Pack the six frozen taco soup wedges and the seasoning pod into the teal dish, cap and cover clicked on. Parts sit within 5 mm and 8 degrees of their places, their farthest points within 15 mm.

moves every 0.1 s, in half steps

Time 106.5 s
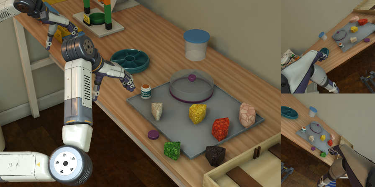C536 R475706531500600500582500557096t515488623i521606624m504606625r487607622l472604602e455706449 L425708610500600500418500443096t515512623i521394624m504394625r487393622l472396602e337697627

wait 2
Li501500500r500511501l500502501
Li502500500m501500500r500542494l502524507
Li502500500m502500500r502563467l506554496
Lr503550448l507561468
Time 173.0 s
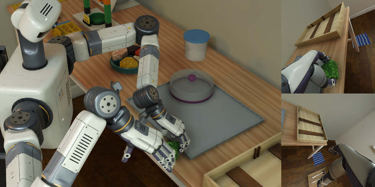C536 R503707455500600500600500491096t515488623i521606624m504606625r487607622l472604602e435708408 L527780545500600500405500530055t515491625i524421626m506421626r490460566l478461560e504708633

Lt501485499i499505499m500509499r500499498l501499498
Lt501476497i499509499m500512498r500500497
Lt501475496i499510498m500512497r500500497l501500497
L500498500t501474496i499511498m500513497r500500497l501500497
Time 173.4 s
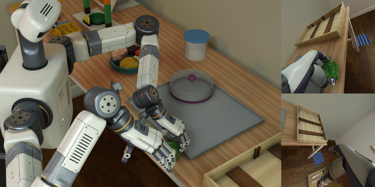C536 R503707455500600500600500491096t515488623i521606624m504606625r487607622l472604602e435708408 L527780545500600500405500530051t515489625i524422626m506422625r490460563l479461558e504708633

L500482500i499512498r500500497e499482498
L498460504500502500500r500500497l500500498
L492432523500510500500r500500497l500500498
L482416547500520500500
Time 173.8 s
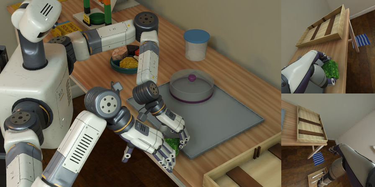C536 R504707455500600500600500491096t515488623i521606624m504606625r487607622l472604602e435708408 L527774546500600500405500532051t515489625i524423625m507422626r490460560l479461555e503704636

L473422573500532500500r500499497l500499498
L465442592500540500500e417472621
L462468601500542500500e402488624
L463482603500544500500i499511498r499499499l500499498
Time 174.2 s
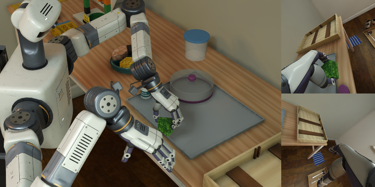C536 R503706455500600500600500491096t515488623i521606624m504606625r487607622l472604602e435708408 L521762562501600500415500553051t515489625i524423625m507422626r490459557l479460553e489698656

L462492601501544502500
L463496600501544502500
L463498603501544502500m499514496r500498499
L463500603500544500500
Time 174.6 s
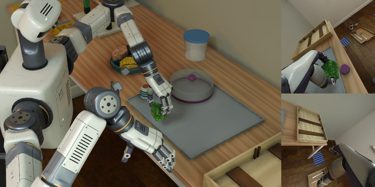C536 R503707455500600500600500491096t515488623i521606624m504606625r487607622l472604602e435708408 L514761581500600500433500574051t515489625i524423625m507423626r490458556l478459551e467702675

L463500603500544500500
L463500603500546500500
L463498603500546500500
L463500603501546502500
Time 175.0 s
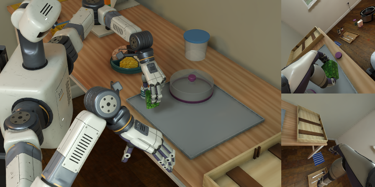C536 R503707455500600500600500491096t515488623i521606624m504606625r487607622l472604602e435708408 L508761598500600500453500588051t515489625i524423625m506423625r490457556l478459551e445710685

L462500601501546502500
L462500601503546500500
L463500603503546500500
L461500604503544500500e448524500
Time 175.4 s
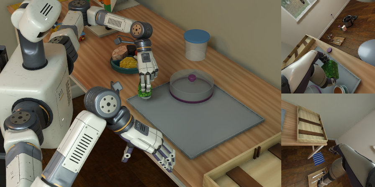C536 R503707455500600500600500491096t515488623i521606624m504606625r487607622l472604602e435708408 L501761617501600499480501598051t515489625i524423625m506423625r490457556l478459551e431715687

L461500604501544502500e458522500
L463500603501546502500e466518500
L463500603502546503500e477512499
L464500604504546502500
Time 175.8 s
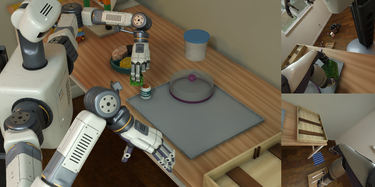C536 R503706455500600500600500491096t515488623i521606624m504606625r487607622l472604602e435708408 L493761638501600499512501599051t515489625i524423625m506423625r490457556l478459551e423719687

L462500606504546502500
L461500604503546500500
L462500606504546502500
L464498602504544502500
